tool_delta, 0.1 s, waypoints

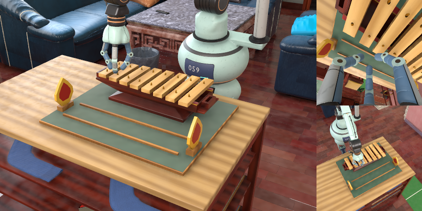R -142 541 1236, -4 100 -6, 86 0 -51, 30, tips 0 -23 147, 20 12 146, -20 12 147. Base. Camera 711, 0 49 87, 100 -1 0

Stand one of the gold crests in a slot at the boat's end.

R441417505500494500499t500500500i500500500m499500500 B500500500
